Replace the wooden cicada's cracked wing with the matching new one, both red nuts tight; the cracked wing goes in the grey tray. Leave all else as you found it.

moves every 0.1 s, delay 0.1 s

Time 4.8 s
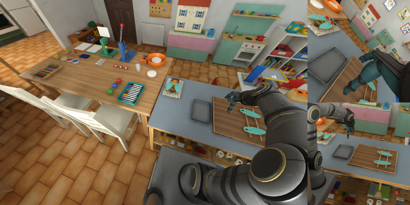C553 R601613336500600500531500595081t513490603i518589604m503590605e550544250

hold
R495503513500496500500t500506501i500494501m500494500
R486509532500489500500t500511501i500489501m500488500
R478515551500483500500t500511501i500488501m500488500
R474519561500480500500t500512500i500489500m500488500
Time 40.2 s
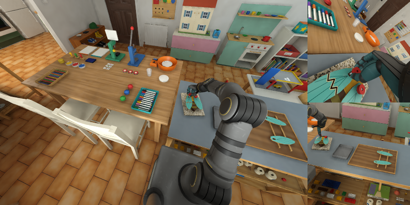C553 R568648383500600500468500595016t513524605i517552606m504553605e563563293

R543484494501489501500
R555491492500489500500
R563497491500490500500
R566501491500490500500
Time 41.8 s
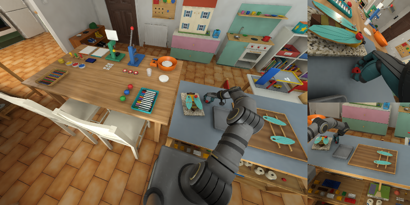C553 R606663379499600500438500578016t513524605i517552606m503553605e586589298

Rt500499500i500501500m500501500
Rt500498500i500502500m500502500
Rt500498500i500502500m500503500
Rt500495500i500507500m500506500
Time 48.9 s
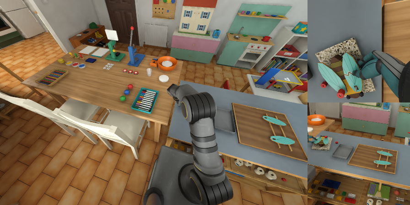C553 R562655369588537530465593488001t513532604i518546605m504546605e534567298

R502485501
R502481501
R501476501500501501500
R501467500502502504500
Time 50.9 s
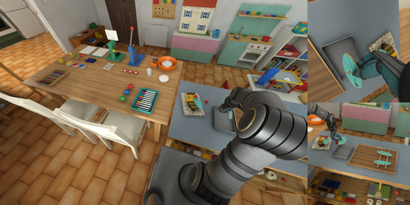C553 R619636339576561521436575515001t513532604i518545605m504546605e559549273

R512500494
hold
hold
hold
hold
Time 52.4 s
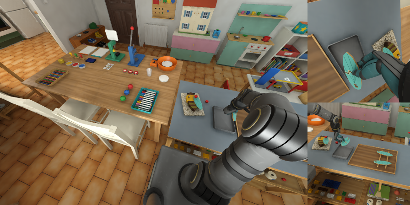C553 R623637337575562521434574517000t514533604i518546605m504545605e562550272

R501539503
R501539502
R500535500t500510496
R500529500
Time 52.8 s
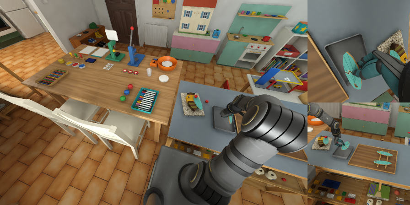C553 R623648338574562524434574514000t514533604i518546605m504545605e565553276

R500524500
R500520500
R500516500
R500512500
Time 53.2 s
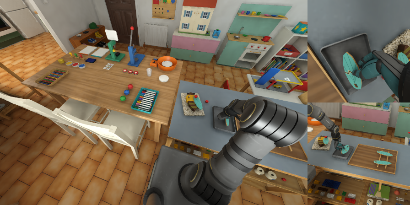C553 R623656338574562524434574514000t514533604i518546605m504545605e568555280

R500507500
Rt500508497i500496498m500498499
Rt500503499i500499500m500499500
R500500500t500499500i500501500m500501500
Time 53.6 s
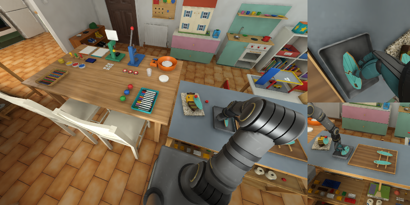C553 R623659338574562524434574514001t514532604i518546605m504546605e569557281

Rt500499500i500501500m500501500
Rt500498500i500502500m500502500
Rt500498500i500502500m500503500
Rt500496500i500504500m500504500
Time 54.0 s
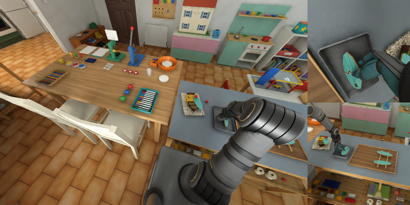C553 R623659338574562524434574514005t514530604i518548605m504548605e569557281

Rt500497500
hold
hold
hold
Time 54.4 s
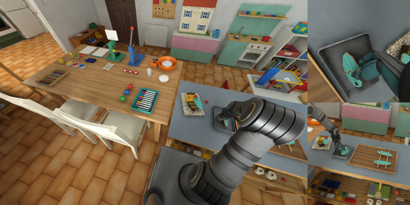C553 R623659338574562524434574514011t513527604i518552605m504551605e569557281

hold
R497501499498500504500
R493502498497500508500
R489499497495500514500e506502499
R488492496494500519500e507502497
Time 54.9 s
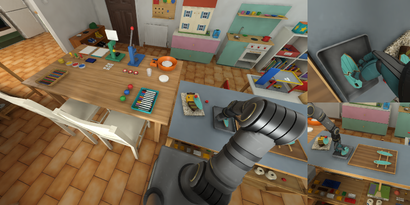C553 R622660337571566522430571512012t513527604i518552605m504551605e570557281

R490479497494500522500
R495469498494500523500t500498500i500502500m500503500
R501467501495503521500t500492500i500508500m500509500
R506473503497507518500t499486500i500513500m500514500
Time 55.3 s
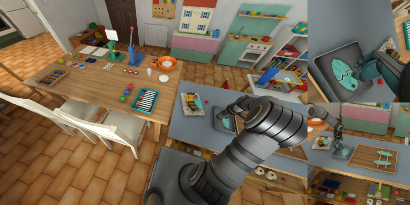C553 R618653336554582517416553508014t513526604i518553605m504553605e572557280

R510482506500513513500t499483500i500517500m500517500
R513490507502518509500t500481500i500518500m500518500
R515495508503521506500
R516498508504523505500t500492500
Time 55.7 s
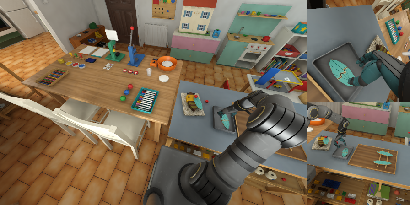C553 R621648338543590510411540521053t513507605i518573606m504573606e576559280

R517500508505523505500
R518500508505523505500
R518500509505523505500
R518500509504523505500
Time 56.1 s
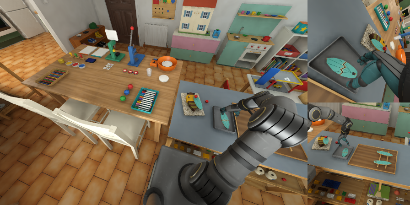C553 R626648340539592503417534545062t512502605i518576605m504577605e579562281

R517500509504523505500
R517500508504523505500
R517500508505523505500
R518500508505523505500
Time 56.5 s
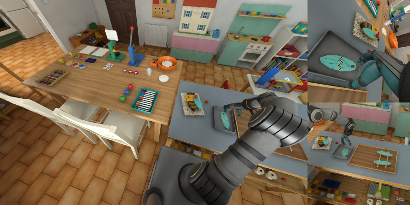C553 R631648343534594498430527566062t512502605i518576605m504577605e582564282

R518500508505523505500
R518500508504523504500
R517501508504523505500
R518500509504523504500
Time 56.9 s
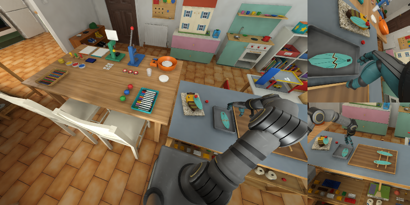C553 R637648345528596495449519584062t512502605i518576605m504577605e584567282

R518500508505523505500
R518500508505523504500
R518500508505522505500
R517500508505522505500
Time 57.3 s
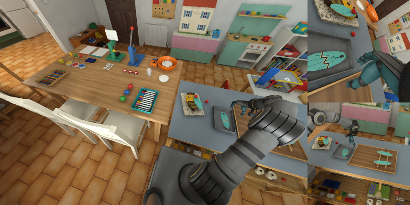C553 R642648348520598493471513595062t512502605i518576605m504577605e585569283

R517500508504522505500
R518500508504523505500
R518501508504523505500
R518500508505523504500
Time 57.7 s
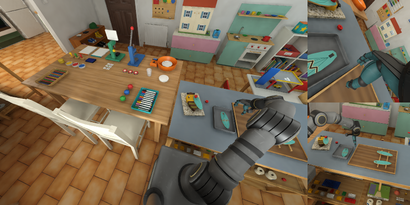C553 R648648351513599493496507600062t512502605i518576605m504577605e587571285

R517500508505523504500
R517500508504523504500
R517500508504523505500
R517500507504522505500
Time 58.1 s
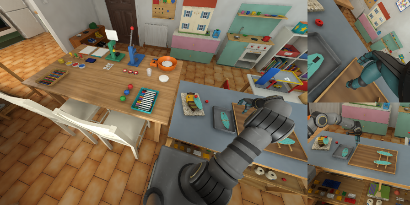C553 R653649353506600496521503598062t512502605i518576605m504577605e587574287

R515500506504519504500
R511500505503515503500
R507500503502510501500
hold
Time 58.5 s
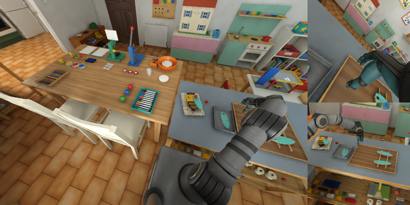C553 R658649355500600499541501591062t512502605i518576605m504577605e588577289

hold
hold
hold
B499493500
B499481500
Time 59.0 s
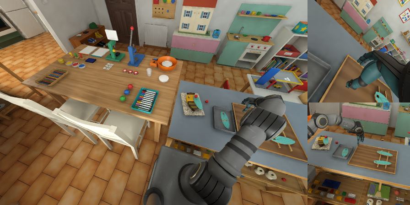C553 R658649356501600500544500590062t512502605i518576605m504577605e587577290

R502500499 B498466500
B497453500
B495443500
B495437500
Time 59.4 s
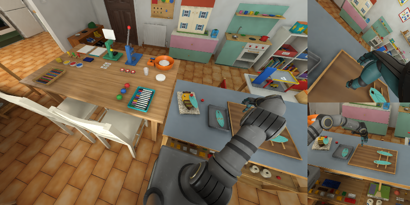C553 R659649355501600500544500590062t512502605i518576605m504577605e588577289

B495434500
B495434500
B495438500
B496445500
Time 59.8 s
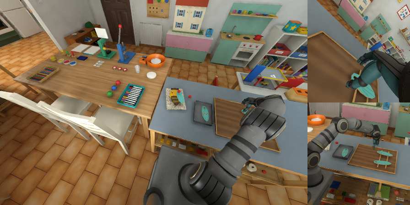C553 R658649356501600500544500590062t512502605i518576605m504577605e587577289

B497456500
B497469500
B498484500
hold
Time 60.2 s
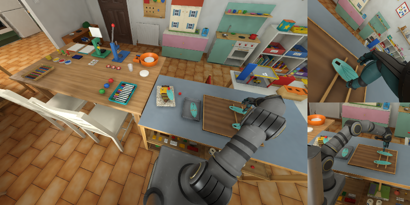C553 R658649356500600500544500590062t512502605i518576605m504577605e587577290

hold
hold
hold
hold
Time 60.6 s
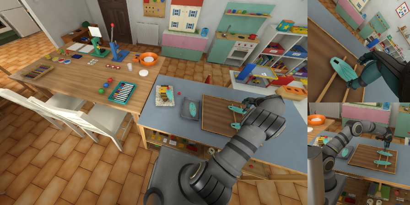C553 R658649356501600500544500590062t512502605i518576605m504577605e588577289

hold
R500510503500499500500
R500519506500497500500
R500527507500496501500
R500526507
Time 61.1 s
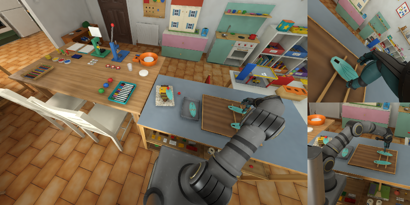C553 R658651356500600499543500590062t512502605i518576605m504577605e588579290

R500522504501498500500
R500517502501499500500
R500512501
R500508500
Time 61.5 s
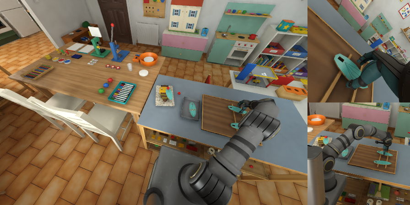C553 R658659358500600500540500592062t512502605i518576605m504577605e591584291

R500504500
R500502500
hold
hold
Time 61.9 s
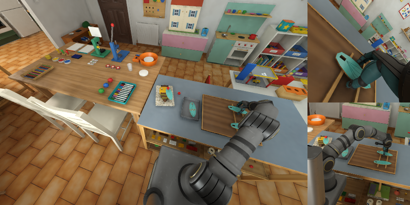C553 R658661358500600500540500592062t512502605i518576605m504577605e591585291

Rt500505500i500495500m500495500
hold
Rt500505500
Rt500504500i500495500m499495500
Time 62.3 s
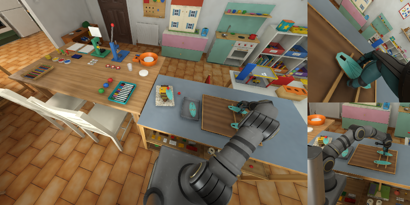C553 R658661358500600500540500592054t513506605i518572605m504573606e591585291

Rt500504500i500495500m499495500
Rt500504500i500495500m500495500
Rt500499500i499500500m500495500
Rt500499500m500494500
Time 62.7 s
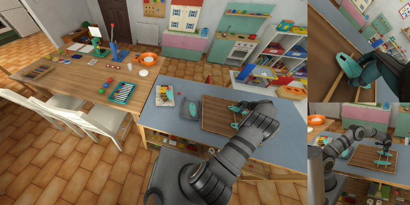C553 R658661358500600500540500592048t513508605i518569605m503568606e591585291

Rt500502500i500499500m500499500
Rt500508500i500496500
Rt500510499i500495499m500500499
Rm500498499
Ri500495500m500497499
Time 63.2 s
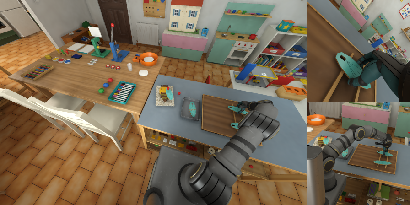C553 R658661358500600500540500592046t512509605i518568605m503567606e591585291

Rt501507500
hold
hold
R500494500
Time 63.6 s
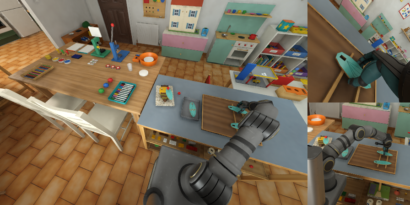C553 R658661358500600500540500592046t513509604i518568606m503567605e591585291

R500487500500501500500
R500474500500507499500
R499465500499514499500
R493460501499520499500
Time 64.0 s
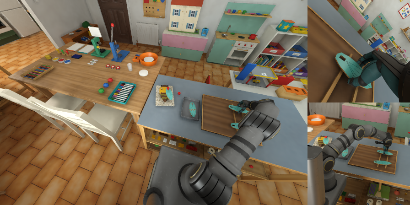C553 R658658358500600500541500591046t513509605i518568606m503567605e590583291

R484462503499523499500
R469471507500522499500
R455482510500521499500
R445492511500519499500
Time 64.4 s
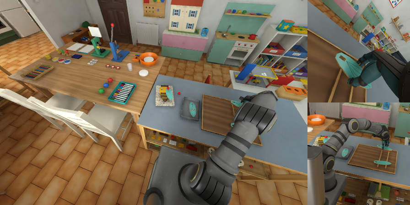C553 R654646359501600500561500579046t513509605i518568606m503567605e580574294

R441497512499518499500
R440499512499518499500
R440500513499518499500
R440500513499518499500e433509516
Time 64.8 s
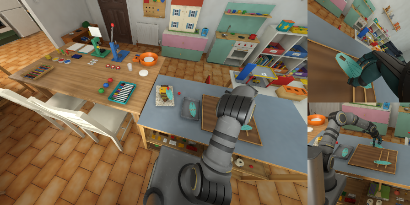C553 R636644363502600499576499565046t513509605i518568606m503567605e561567298

R440500513499517499500e433515513
R440499512499517499500
R440499513499517499500
R440500512499518499500
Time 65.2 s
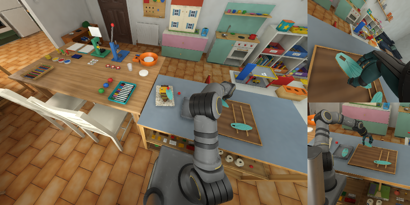C553 R617644366503600499588498548046t513509605i518568606m503567605e540571302

R440500513499518499500
R441500513499518499500
R441500513499517499500
R441500513499517499500t499507500
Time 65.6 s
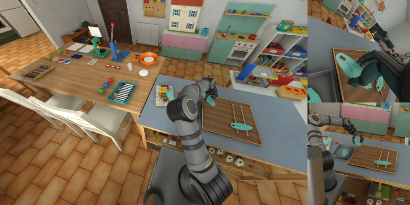C553 R597644370503600497595498530046t513509605i518568606m503567605e523578302

R441500512499517499500
R441500512500518499500
R441500512500518500500
R441500512500517500500
